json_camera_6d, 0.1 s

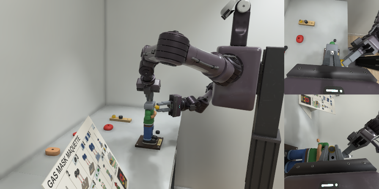R 86 64 1182, -88 7 -46, 3 -97 -22, 21. L 40 20 1206, 9 68 73, 98 8 -20, 9. Base. Camera 536, 3 -97 -22
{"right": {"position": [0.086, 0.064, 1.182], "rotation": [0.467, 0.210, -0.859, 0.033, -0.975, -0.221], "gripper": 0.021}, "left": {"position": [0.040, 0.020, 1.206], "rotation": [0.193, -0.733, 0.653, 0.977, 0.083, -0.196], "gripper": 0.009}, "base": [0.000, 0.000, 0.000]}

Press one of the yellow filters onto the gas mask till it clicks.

{"right": {"position": [0.077, 0.064, 1.182], "rotation": [0.470, 0.210, -0.857, 0.033, -0.975, -0.221], "gripper": 0.000}, "left": {"position": [0.041, 0.020, 1.206], "rotation": [0.191, -0.736, 0.650, 0.977, 0.078, -0.199], "gripper": 0.000}, "base": [0.000, 0.000, 0.000]}
